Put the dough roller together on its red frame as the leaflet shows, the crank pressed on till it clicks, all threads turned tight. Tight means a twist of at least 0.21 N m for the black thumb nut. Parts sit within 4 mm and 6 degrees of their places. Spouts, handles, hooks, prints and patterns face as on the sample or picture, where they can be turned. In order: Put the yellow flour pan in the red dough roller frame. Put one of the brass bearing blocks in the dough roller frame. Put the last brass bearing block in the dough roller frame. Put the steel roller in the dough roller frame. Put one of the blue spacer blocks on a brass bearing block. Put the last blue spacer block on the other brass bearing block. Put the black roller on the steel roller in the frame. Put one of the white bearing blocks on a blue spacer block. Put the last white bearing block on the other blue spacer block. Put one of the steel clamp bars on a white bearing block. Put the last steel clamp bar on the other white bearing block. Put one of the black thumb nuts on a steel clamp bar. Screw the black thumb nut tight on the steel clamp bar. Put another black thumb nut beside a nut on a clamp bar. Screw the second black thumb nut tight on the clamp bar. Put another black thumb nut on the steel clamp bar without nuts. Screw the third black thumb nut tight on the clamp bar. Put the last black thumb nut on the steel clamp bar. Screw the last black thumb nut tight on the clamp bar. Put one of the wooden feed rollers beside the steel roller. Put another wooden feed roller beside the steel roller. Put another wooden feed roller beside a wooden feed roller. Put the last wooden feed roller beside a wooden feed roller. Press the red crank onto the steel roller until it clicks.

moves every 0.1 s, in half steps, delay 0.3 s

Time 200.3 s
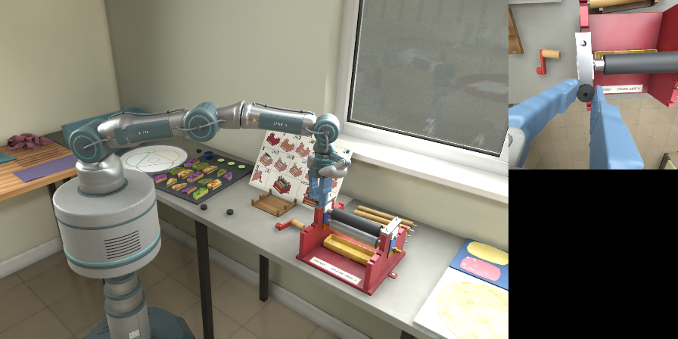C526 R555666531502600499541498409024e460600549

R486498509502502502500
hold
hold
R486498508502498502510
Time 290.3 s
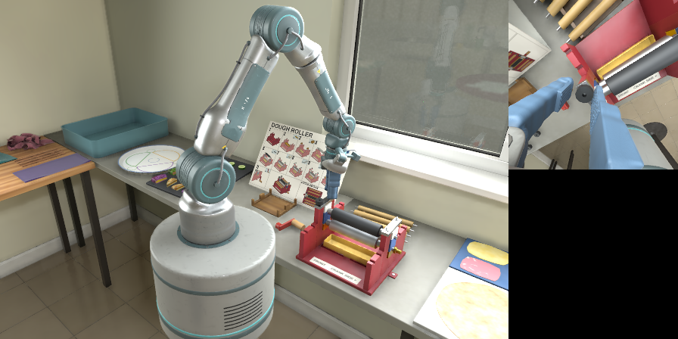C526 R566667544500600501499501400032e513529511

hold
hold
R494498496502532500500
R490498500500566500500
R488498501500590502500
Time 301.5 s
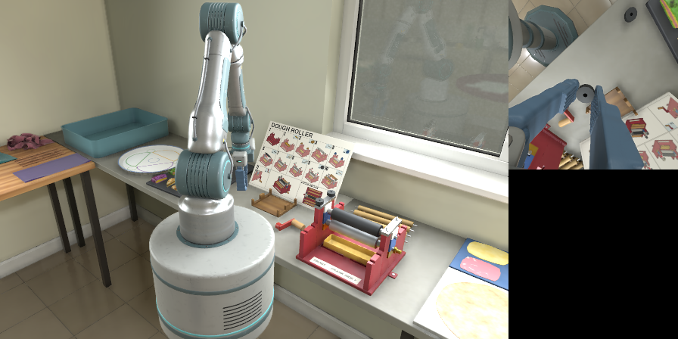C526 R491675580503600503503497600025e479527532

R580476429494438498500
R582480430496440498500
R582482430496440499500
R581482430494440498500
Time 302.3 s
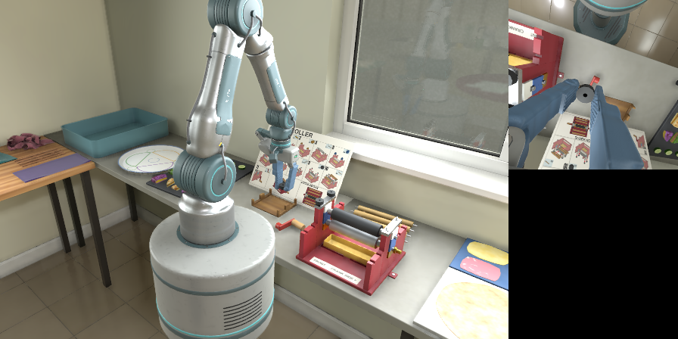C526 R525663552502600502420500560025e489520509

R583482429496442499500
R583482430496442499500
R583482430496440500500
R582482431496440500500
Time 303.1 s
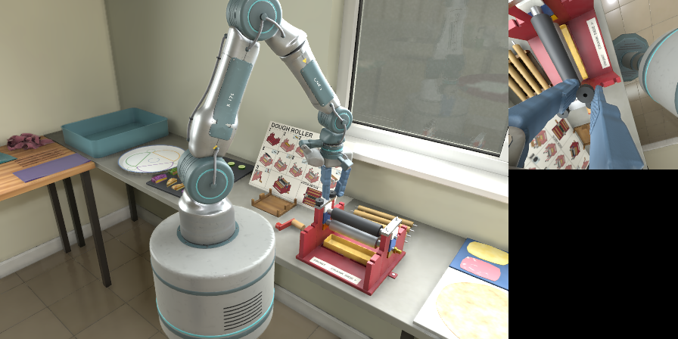C526 R560655522500600500403500475025e501520497

R582498430497434501500
R581506432497432500500
R569518442497432500500
R557532452497436499500
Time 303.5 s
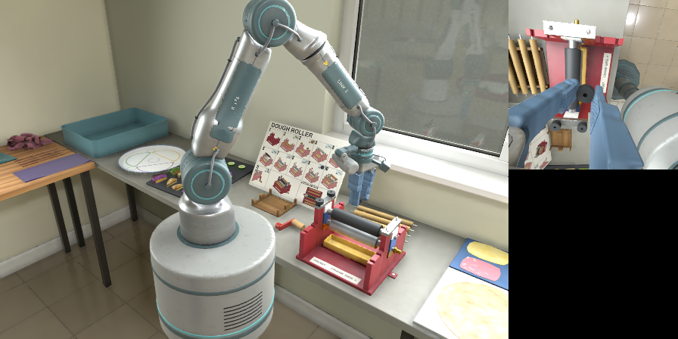C526 R578652507500600499425499434025e510523493

R539538467497450499500
R524538478498464501500
R510528491498480499500
R502514498500492498500
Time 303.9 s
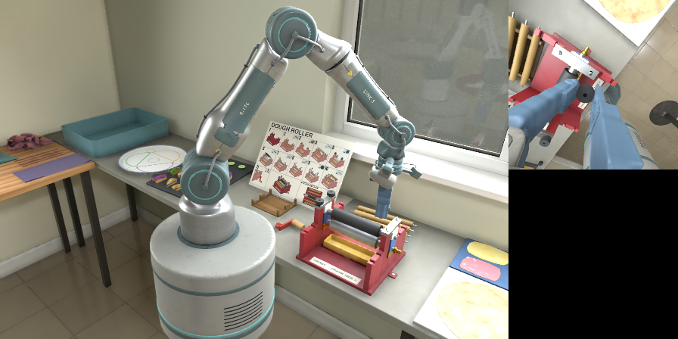C526 R593656494499600498466498406025e522529489

R496506501
hold
R498500500
hold
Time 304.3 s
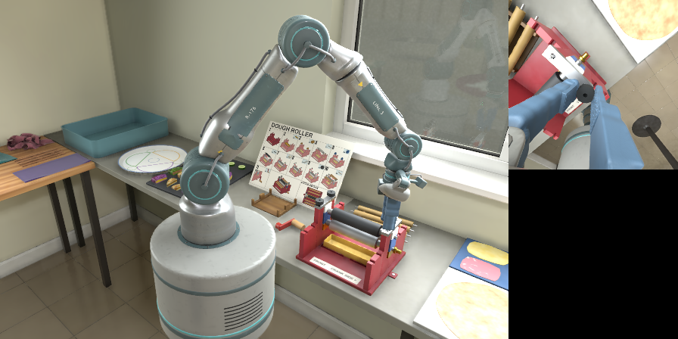C526 R597663492500600497483497402025e527533488

hold
hold
hold
hold
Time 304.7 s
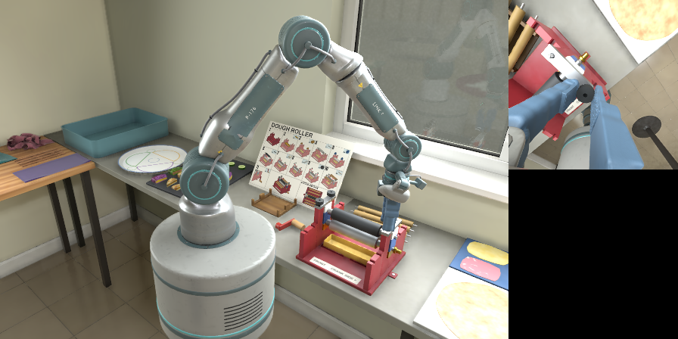C526 R597663492500600497483497402025e528533488

R496498503
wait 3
R499498504504500499500
R499500508508500499500
R499504506
R498508502
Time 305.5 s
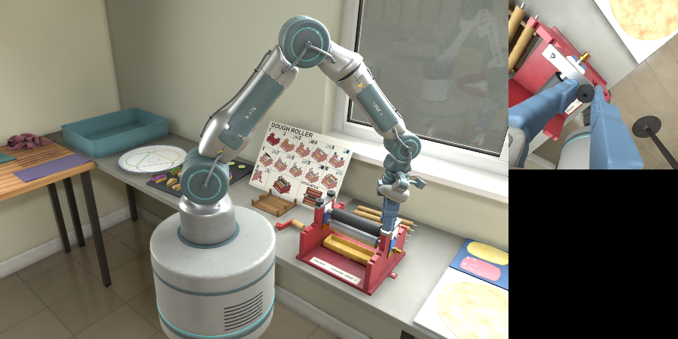C526 R597663492500600497483497402025e528533488

R498512502
R496516501
R496514501
hold
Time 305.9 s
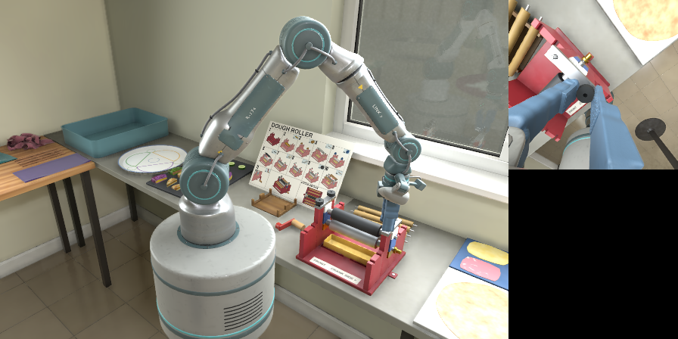C526 R597665493500600500483500402025e528534488

hold
R494500501500532500500
R490500502500566498500
R489500505499592498500
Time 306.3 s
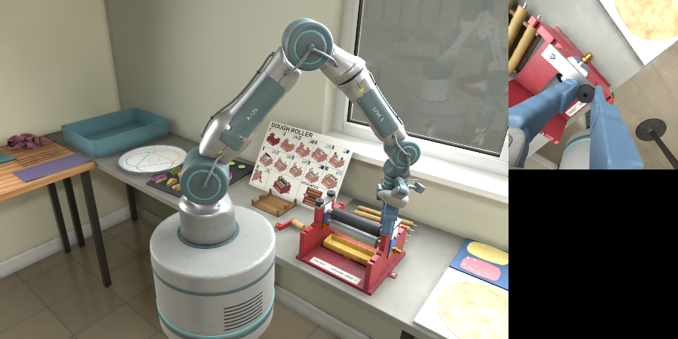C526 R597667493500600500483500402025e530535488

R488500507500608500500
R490500510500614500500
R490500510500616500500
R493500512500618500500
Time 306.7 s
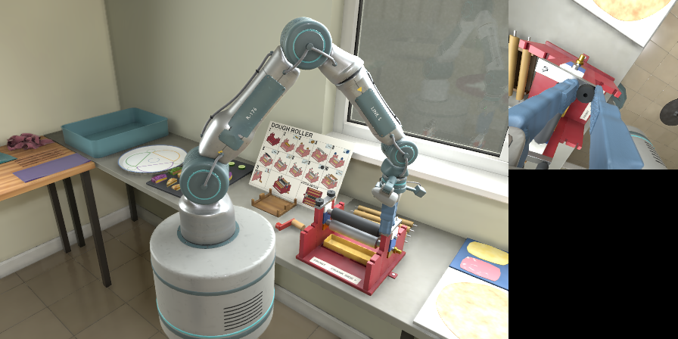C526 R596667494501600500444501417025e529534488

R496500511500618500500
R499500512502616500500
R501500510502616500500
R503500509500618500500
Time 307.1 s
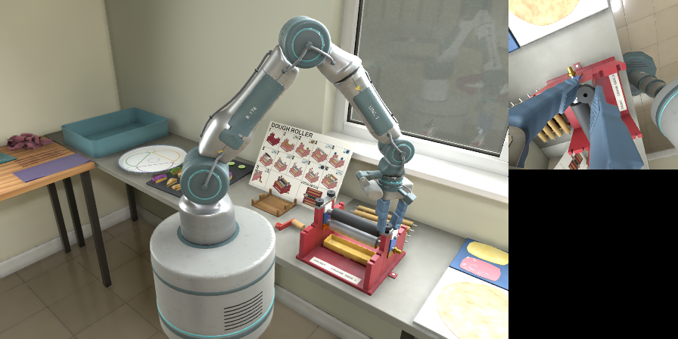C526 R595667496501600500401501489025e528534489

R504500507500618500500
R506500506501616499500
R508500503500616500500
R506500500500618500500
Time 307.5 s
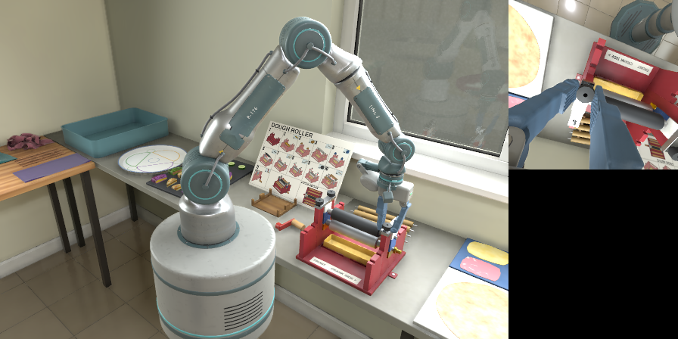C526 R595667498500600500421500561025e529534491

R506500499500618500500
R506500496500618500500
R505500494500618500500
R504500491500616500500
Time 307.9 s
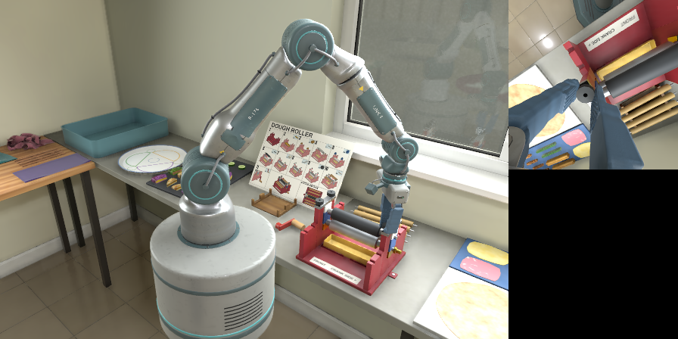C526 R598667499500600500507500600025e530535491

R502500490500616500500
R500500490500618500500
R497500488500618500500
R494500489500618500500
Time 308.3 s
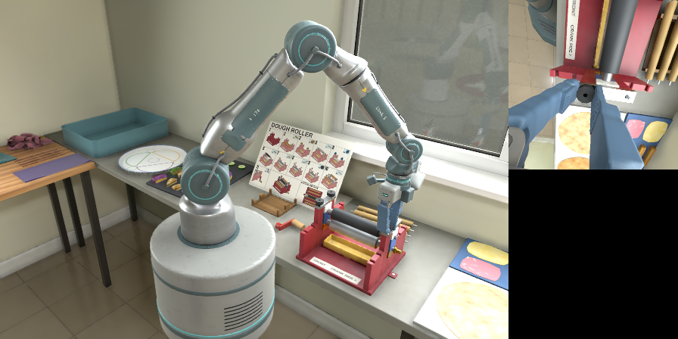C526 R600667498500600500581500559025e531536490

R492500490500616500500
R489500490500616500500
R488500493500614500500
R488500494500602500500
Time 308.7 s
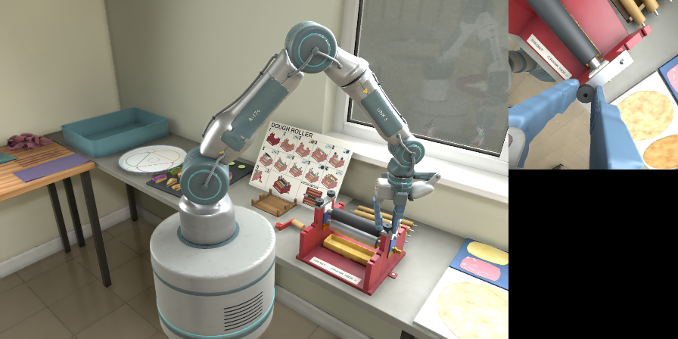C526 R601667495500600501597500475025e532536489

R490500497500582500500
R492500498500546500500
R496500500500516500500
hold
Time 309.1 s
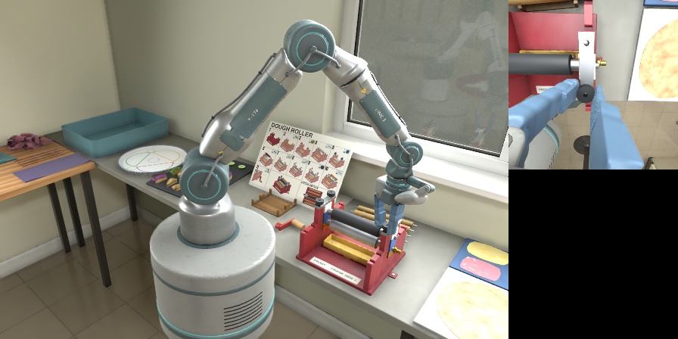C526 R599667493501600500548500412025e531536488

hold
R497500501500500500510
R497500501500500500509
hold
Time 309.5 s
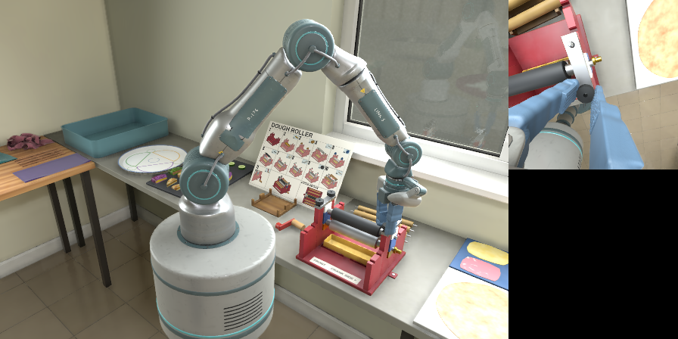C526 R598667493501600500529500404025e530535488

hold
R497498501500496500500
R503494499500468500500
R509492499500436500500
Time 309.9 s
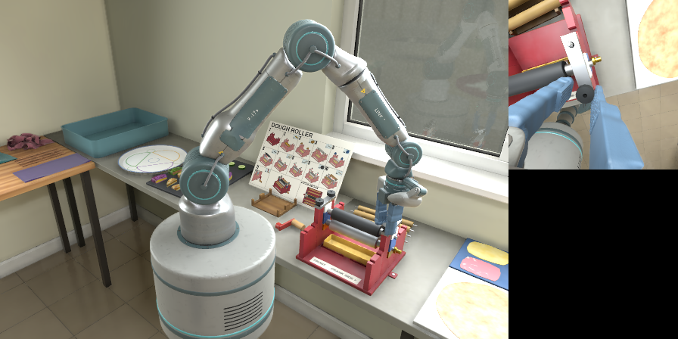C526 R598667493501600500529500404034e530535488

R510492502500408500500
R508494510500390500500
R508496515500384500500
R504498517500382500500
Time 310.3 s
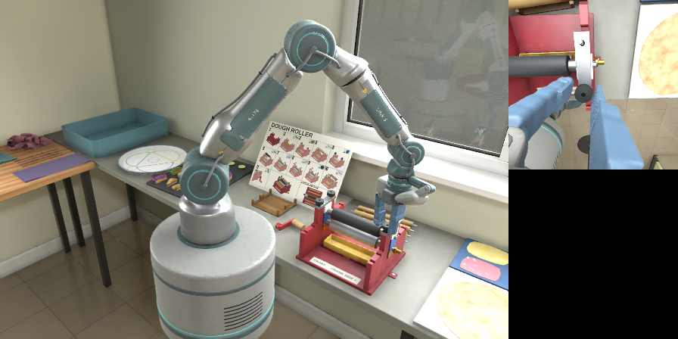C526 R600667493500600500559500419034e531536488

R498498516502382499500
R495498517502382498500
R491496518500382498500
R489496516500382500500
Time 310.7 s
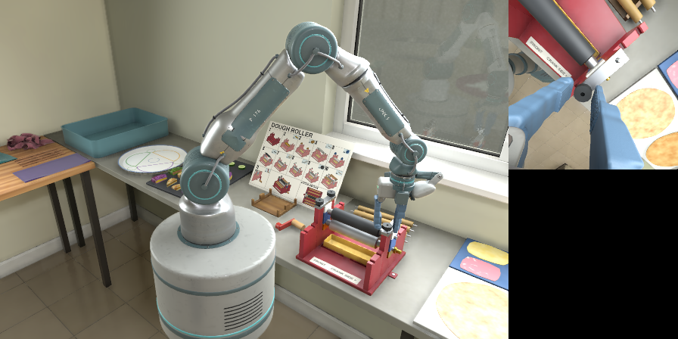C526 R602666496500600500600500494034e532537489

R486498513500382500500
R484498510500382500500
R482498506500382500500
R482496503500382500500
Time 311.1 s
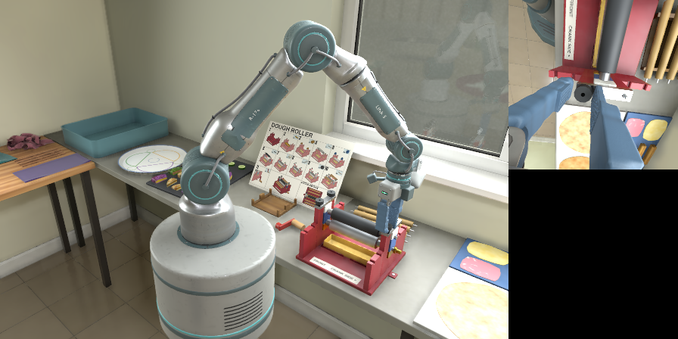C526 R600666499500600500568500574034e531536491

R480498500500382500500
R480498495500382500500
R484498491500382500500
R486498488500382500500
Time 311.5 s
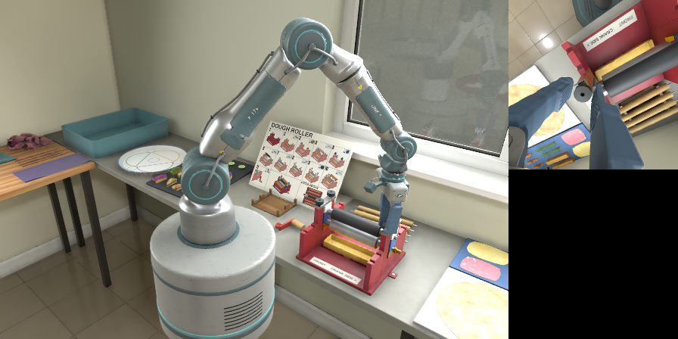C526 R597666500501600500485500599034e529535491

R489498485500382500500
R491496484500382500500
R493498483500382500500
R497498484498382500500
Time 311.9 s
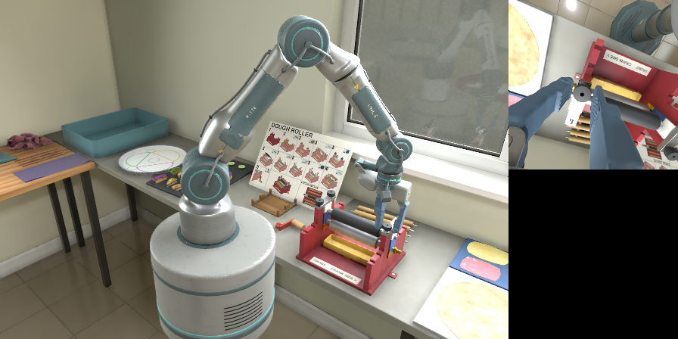C526 R594667498501600500414501550034e528533490

R503498484498382500500
R508498486500384500500
R509498491500398500500
R508496496500420500481
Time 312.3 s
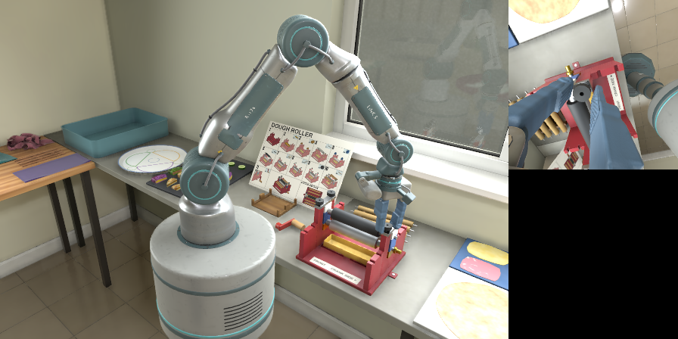C526 R594666495501600500407501464034e527533489

R504496499500454500500
hold
hold
R495498498
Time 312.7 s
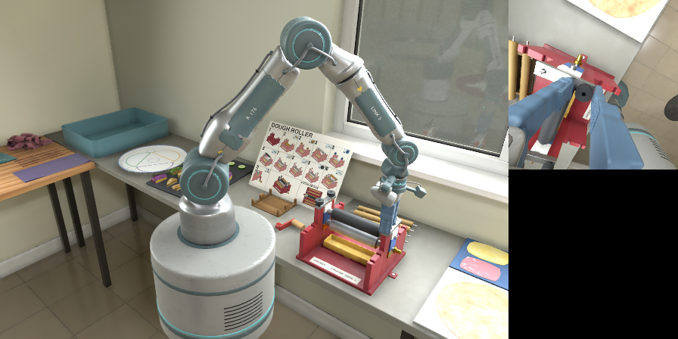C526 R596666493500600501450501413027e528534488

hold
hold
R492498502499534498500
R488498504499568498500
R488498508502594499500
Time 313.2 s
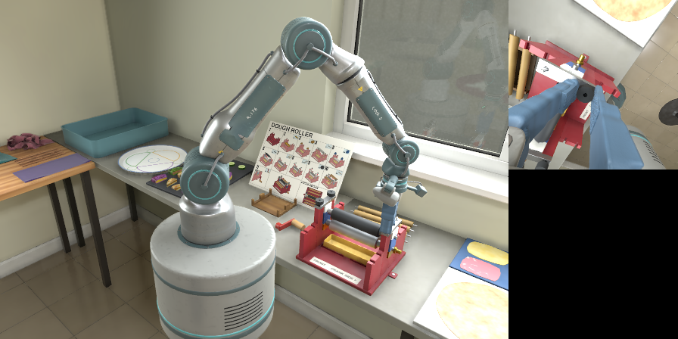C526 R596666493500600500453500412025e529534488

R488498511501612499500
R490498513500620500500
R494498513500620500500
R497498514500620498500
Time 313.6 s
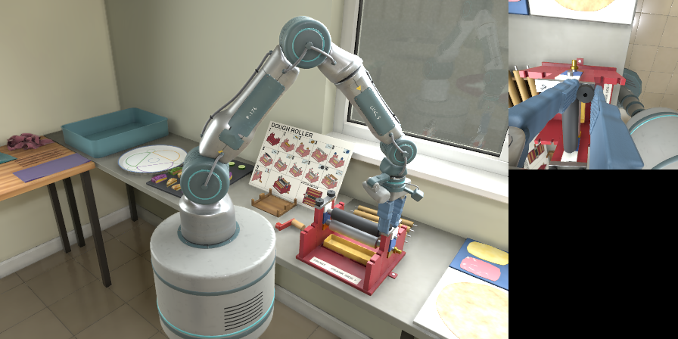C526 R595666494500600500414500448025e528534488

R498498512502620498500
R503498512502620500500
R504498509500620500500
R506498508500620500500
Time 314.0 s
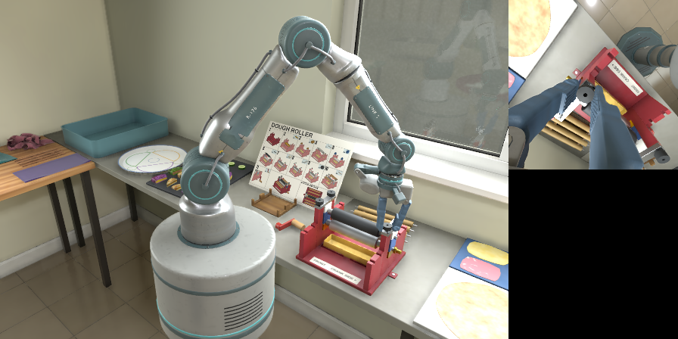C526 R595666497500600500406500534025e528534490

R508498506500620500500
R508498502500620500500
R508498500500618500500
R508498496498618500500
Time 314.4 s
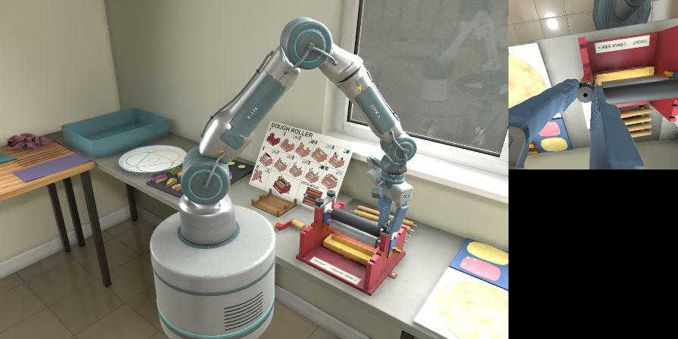C526 R597666499500600500468500595025e529535491

R507498494498618500500
R504498491500618500500
R504498489500618500500
R501498488499618502500
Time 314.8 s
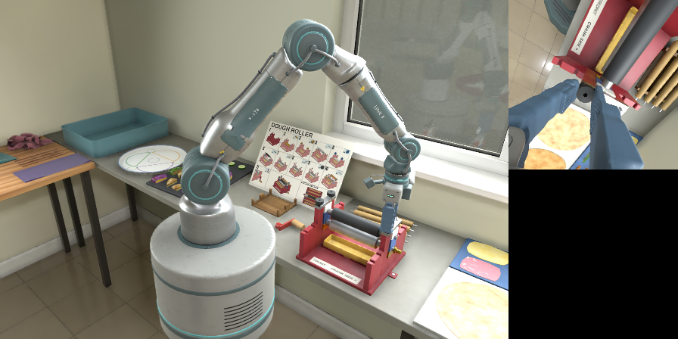C526 R599667499500600501554499584025e530536490

R499498488499618502500
R497498487500618502500
R492498488500618502500
R489498488500618502500
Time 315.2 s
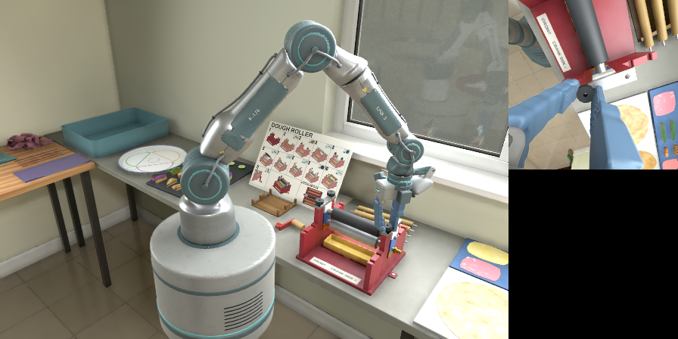C526 R601667496501600501599499510025e531536489

R488498490501616502500
R487498493501602502500
R488498496502582501500
R492498498501546503500
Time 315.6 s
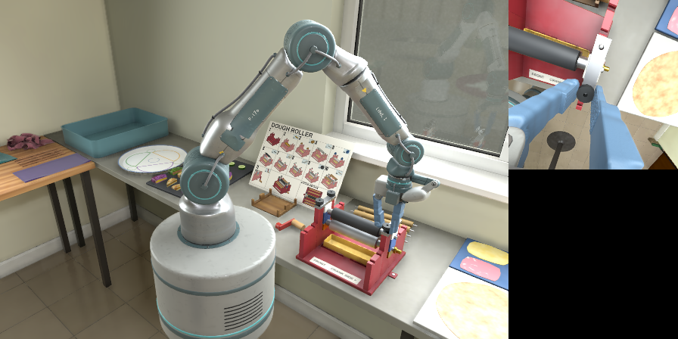C526 R600667494501600500571499429025e531536488

hold
R496498501500502500500
hold
hold
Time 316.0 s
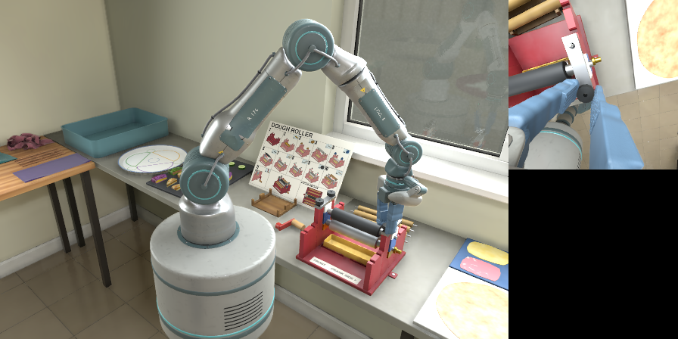C526 R599667493501600500529500404025e530535488

R496498499500500500510
R496498499500500500509
hold
hold
R499496502500494500500
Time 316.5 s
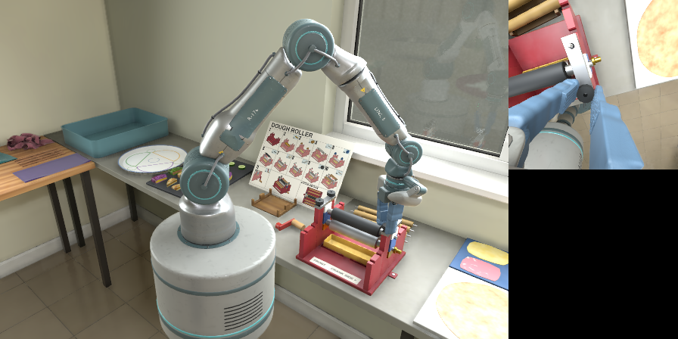C526 R599667493501600500528500404025e530535488

R504496499500470500500
R507498498500440500500
R510498502500414500500
R508498509500398500500
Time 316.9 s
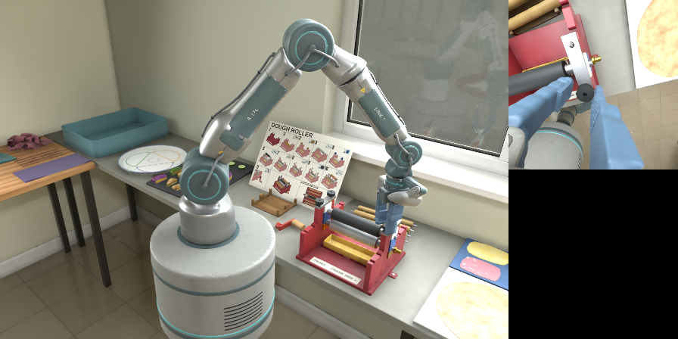C526 R599667493500600500530500405034e530535488

R507498514501390498500
R504498515502390499500
R501496515500390500500
R498496517500390500500
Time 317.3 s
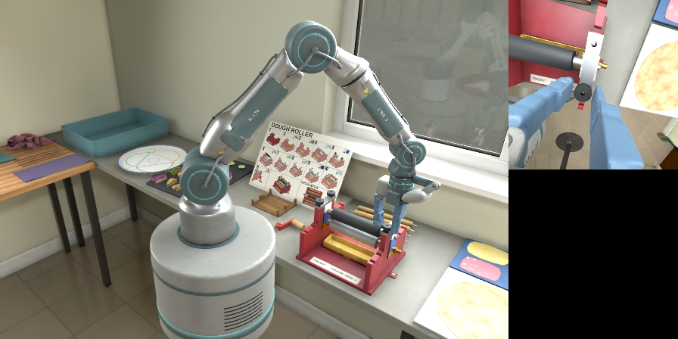C526 R601667493500600500578500438034e532536488

R495498516500390500500
R491498515500390498500
R489498513501390498500
R485496512500390500500
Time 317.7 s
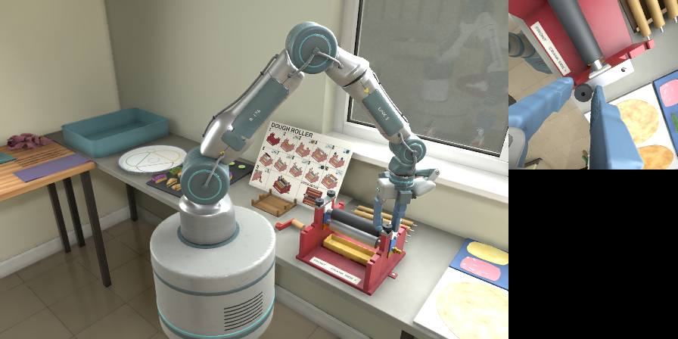C526 R602667497500600500599500516034e532537490

R483498508500390500500
R483498506500390500500
R482496503500390500500
R482496499500390500500
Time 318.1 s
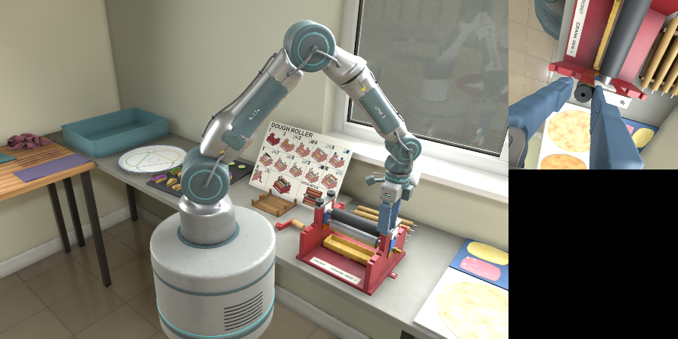C526 R600667500501600500554500584034e531536491

R482498495500390500500
R484498491500390500500
R485498490500390500500
R489498488500390500500
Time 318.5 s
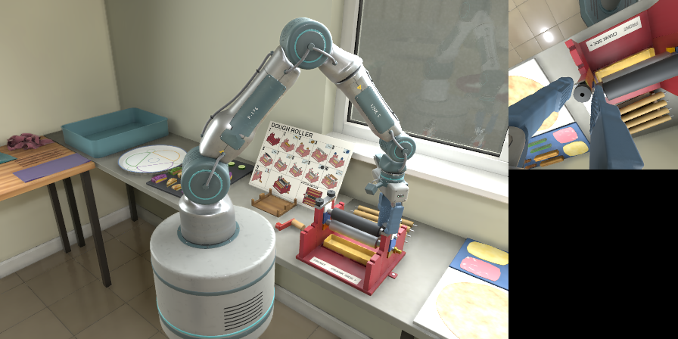C526 R596667500501600500474500597034e529534491

R491498486500390500500
R494496485498394501500
R498496486498406501500
R501498490500424500481
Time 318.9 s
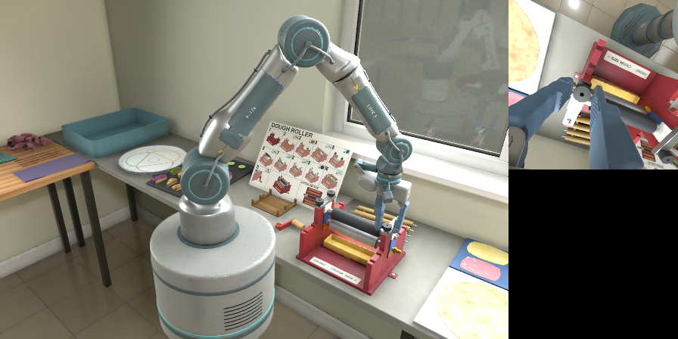C526 R594667498501600501411500546034e527533490

R502498496500456500500
R500498500
hold
hold
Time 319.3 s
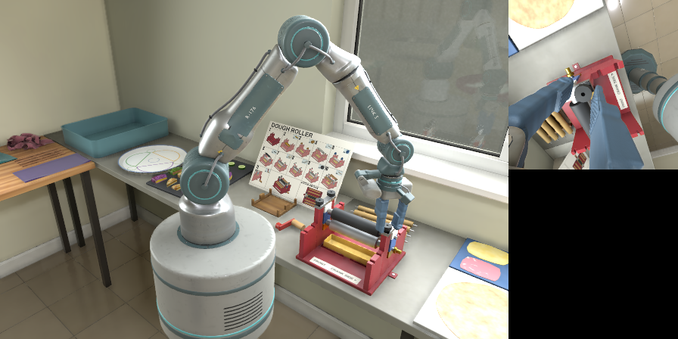C526 R594667495500600500403500478034e528533489

hold
hold
hold
R493498502501530498500
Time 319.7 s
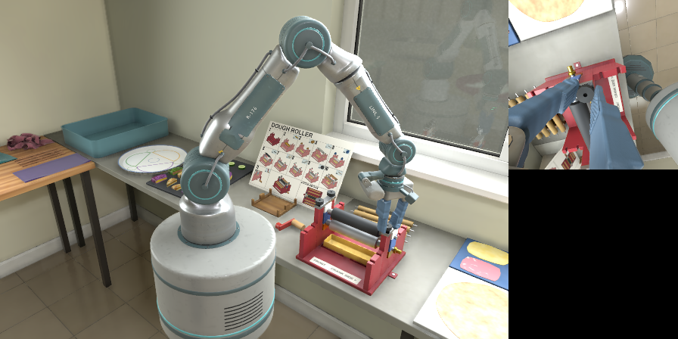C526 R595667495500600500404500471025e528534489

R494498507501564498500
R496498509500590500500
R497498512500604500500
R499498512500610500500
R501498510500612500500
